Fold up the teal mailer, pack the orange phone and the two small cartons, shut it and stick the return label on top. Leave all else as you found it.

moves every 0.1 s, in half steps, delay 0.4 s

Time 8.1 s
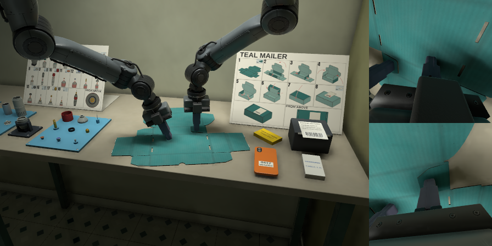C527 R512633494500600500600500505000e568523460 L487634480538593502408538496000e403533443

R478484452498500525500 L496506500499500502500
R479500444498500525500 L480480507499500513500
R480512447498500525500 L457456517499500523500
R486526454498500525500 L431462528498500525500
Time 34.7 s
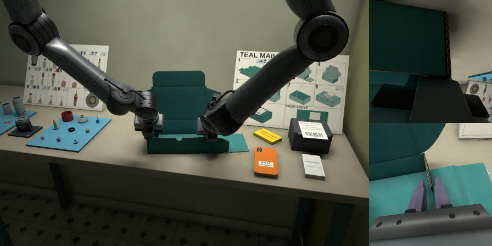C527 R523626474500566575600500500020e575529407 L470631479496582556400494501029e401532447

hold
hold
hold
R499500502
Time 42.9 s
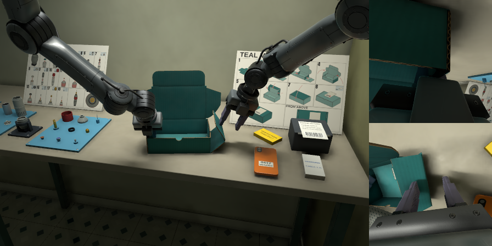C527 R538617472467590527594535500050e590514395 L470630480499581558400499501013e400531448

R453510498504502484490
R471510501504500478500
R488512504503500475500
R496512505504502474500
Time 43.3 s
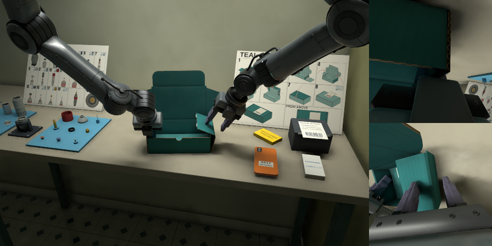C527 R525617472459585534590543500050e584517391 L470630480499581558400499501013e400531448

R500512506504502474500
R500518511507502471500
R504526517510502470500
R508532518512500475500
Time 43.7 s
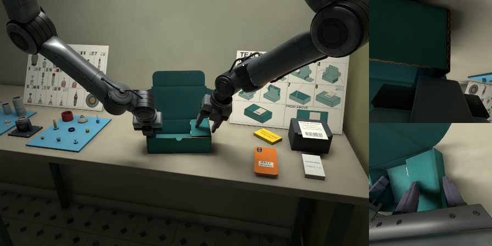C527 R518619472474589537596528500044e575522388 L470630480499581558400499501013e400531448

R513534520515500480500
R520538519514500482500
R525534519512500481500
R519522512508500486500
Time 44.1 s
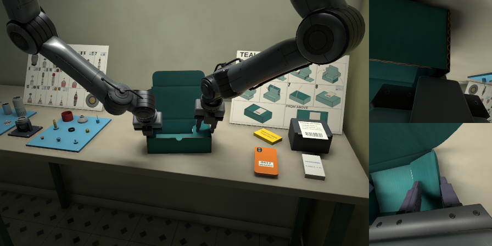C527 R518623474493591542600508500040e570526390 L470630480499581558400499500013e400531448

hold
R513506501500502496460
hold
hold
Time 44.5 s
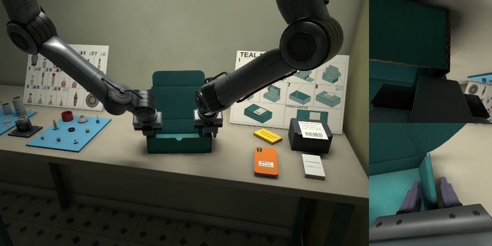C527 R521630478505586550600494500041e564530395 L470630480499581559400499500013e400531448

hold
hold
hold
R504506500
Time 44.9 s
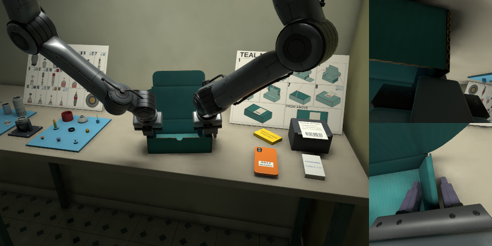C527 R521630478506586551600492500041e563531395 L470630480499581558400499500013e400531448

hold
hold
R501508503506500496496 L496506499502500501506
R501512507512500496500
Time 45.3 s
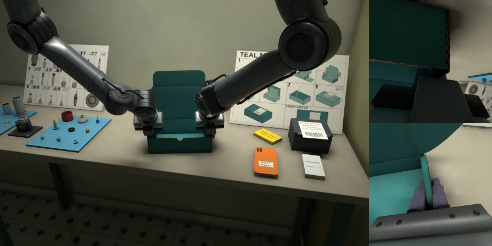C527 R523630478506586551600493500015e564530395 L470630480499581558400499500013e400531448

R503516510515500495500
R503520510515500495500
R503522510515500495500
R503524510514500497506
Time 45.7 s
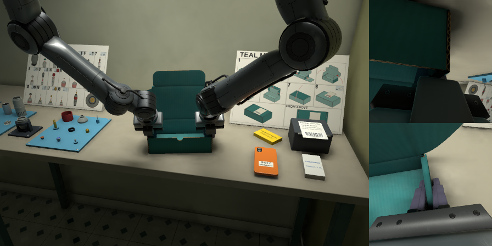C527 R523630479505584554600493501015e565530395 L470630480499581559400499500013e400531448

R501526509516500498500
R501528509
R503530510
R503532510516500498512 L496506499499500502514
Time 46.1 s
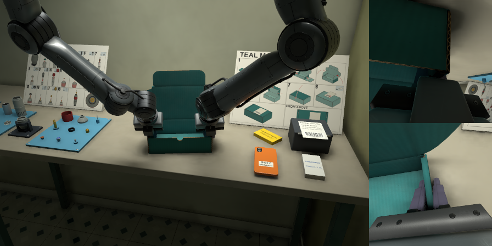C527 R523631479506582557600492500016e564530395 L470630480499581559400499500014e401531448

hold
hold
hold
hold
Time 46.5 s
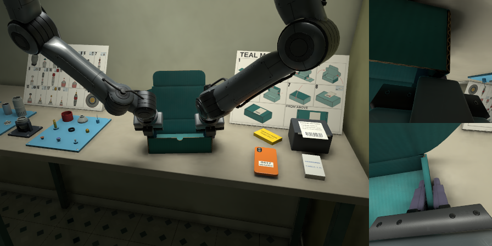C527 R523631479506582557600492501022e564530396 L470630480499581559400499500014e401531448

hold
R500524511519502501500
R498508510514502508500 L499496504
R494490509512502513500 L501492507
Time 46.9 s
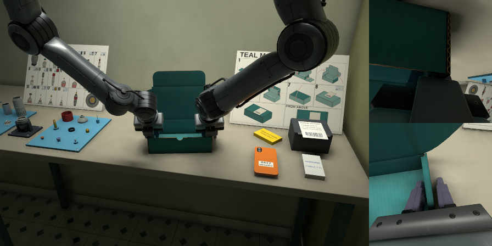C527 R523631479507583556600491501028e564531396 L470630479499581558400498500028e401531447

R496486509511502511500
R498492506
hold
hold
L500500500
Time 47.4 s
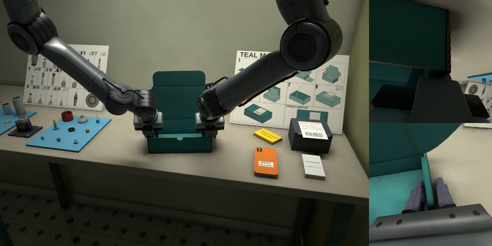C527 R523631479503583556600496500028e566530395 L470630480498581558400498500028e400531448

hold
R499490497499500502500 L499492497498500499500
R499472493495500502500 L500474494494500498500
R501456487488500502500 L501456487488500497500
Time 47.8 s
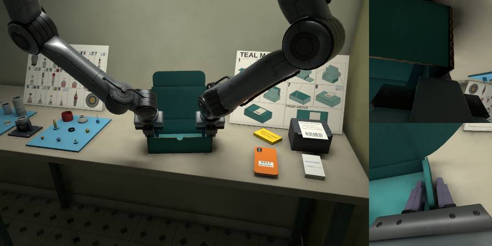C527 R522629480502581558600498500028e566530395 L471629480498581559400498500028e401531448

R500446483482500501500 L499446480482500497500
R501444477476500501500 L501442477477500499500
R500446474471500501500 L502446473472500500500
R520460465474502500540 L489458480471494493503
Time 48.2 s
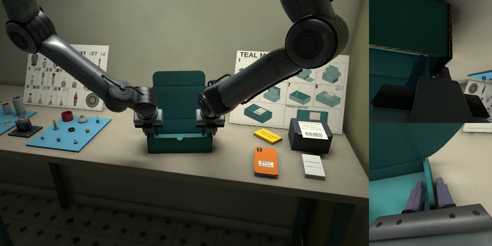C527 R522626479501582557600499500028e568528394 L471626480499582557400499500028e398530449

R554484453483504500540e534462468 L458474496474480485500
R574500444488506502540e540450460 L438486505476472480500
R583504443488506502540e545444464 L435488511479468477500e480510384
R583506443488506502540e542446471 L436486515479468477500e503508406
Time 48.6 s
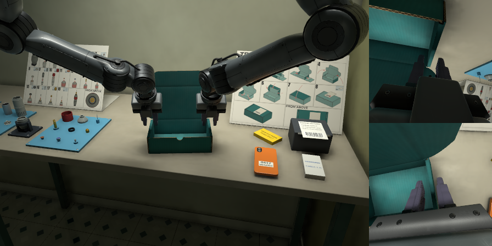C527 R523613474500592540600500500028e577522391 L471612474501592539400501499028e385531437

R580512441487508501540e534452475 L438484520478468478500e526510424
R579520437480512503500e523464481 L447488515477468478500e546514450
R577528436473516502500 L466488514477468478500e567518473
R574532439469518503500 L483490517477468478500e582520490
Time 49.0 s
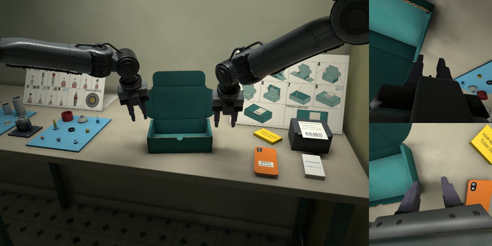C527 R537612463501595532600501496052e584513384 L460609474508597524403513480031e380534417

R572534434469518503500 L496492511477468478500e579518506
R555526449475514503500 L501494509477468478500
R523512475 L503492510477470478500e531506536
L504492512477470478500e493500545
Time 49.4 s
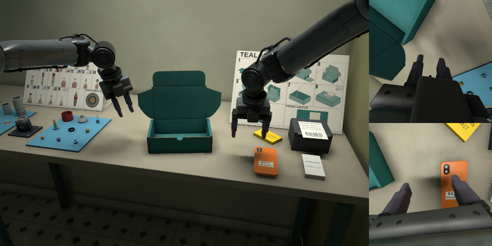C527 R554616449501598517599501487091e590505380 L449606478520597511414523455031e389537404

R497502501 L501490513477468478500e470496542
L504490512477468478500e462494536
L506490513477470476500e459492531
L505492515477470476500e462492526
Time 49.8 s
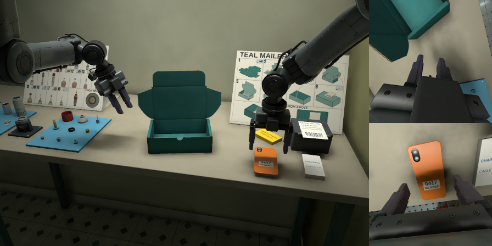C527 R566621438500600500597500477092e590505380 L449604480536593501433527431031e402539408

L505490515477468478500e464490520
L507490516477468478500e465490516
L507490516477468476500e470490511
L504488517477468476500e471490508
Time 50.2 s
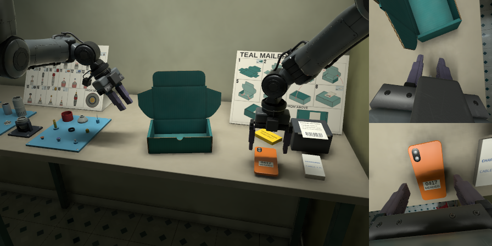C527 R565621439500600500597500477092e590505380 L450602482552585495456522413031e395538416

L504488517479470477500e472490506
L503492514483476483500e479492504
Le491496501
L502500501499498497500
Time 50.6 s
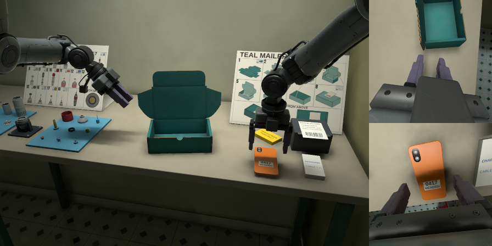C527 R565621439500600500597500477092e590505380 L451600486568574496482511402031e387536420

hold
L500500500
R500512500
R500534500
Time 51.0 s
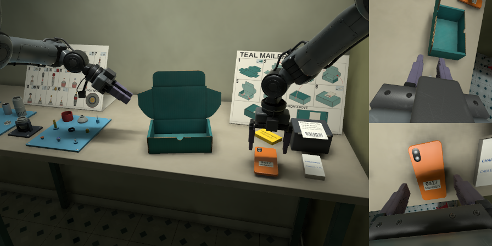C527 R565621439500600500597500478092e590505380 L452598489576564499499500400031e383534421

R500546500
R500544500
R500534500
R500524500
